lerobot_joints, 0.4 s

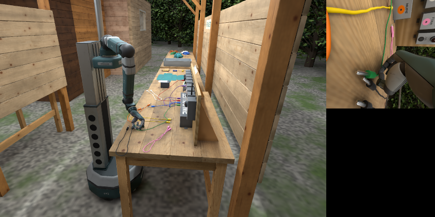R joints 50 89 104 -66 -56, 341 -371 844, -11 -66 -75, 99 -15 -1, 0, tips 14 42 105, 19 50 107, 6 44 67. Torso joints 914. Base. Camera 622 -1512 1509, -8 92 -39, 100 9 1
{"j1.pos": 50.5, "j2.pos": 89.3, "j3.pos": 103.7, "j4.pos": -66.1, "j5.pos": -56.5, "grip.pos": 0, "thumb_x.pos": 14.1, "thumb_y.pos": 41.5, "thumb_z.pos": 104.5, "index_x.pos": 19.4, "index_y.pos": 50.2, "index_z.pos": 106.7, "middle_x.pos": 6.3, "middle_y.pos": 43.5, "middle_z.pos": 67.5, "t1.pos": 914.4, "forward.pos": 0.0, "left.pos": 0.0, "turn_left.pos": 0.0}

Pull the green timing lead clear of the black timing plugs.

{"j1.pos": 47.8, "j2.pos": 80.8, "j3.pos": 112.2, "j4.pos": -65.1, "j5.pos": -53.5, "grip.pos": 0, "thumb_x.pos": 18.9, "thumb_y.pos": 51.0, "thumb_z.pos": 100.1, "index_x.pos": 21.4, "index_y.pos": 40.2, "index_z.pos": 100.9, "middle_x.pos": 6.4, "middle_y.pos": 43.5, "middle_z.pos": 63.5, "t1.pos": 914.7, "forward.pos": 0.1, "left.pos": 0.0, "turn_left.pos": 0.0}
